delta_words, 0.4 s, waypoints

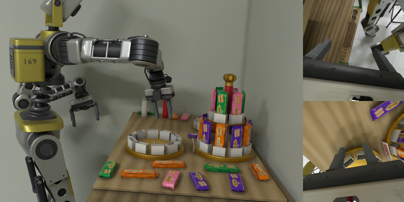R 64 330 1302, 22 98 4, 93 -19 -32, 46. L -305 434 1530, 26 78 -57, -95 32 1, 110. Base. Camera 1292, 1 20 98, 100 -4 0

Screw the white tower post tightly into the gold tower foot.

R right 1 away 2 tipaway 0 L left 1 B500500600
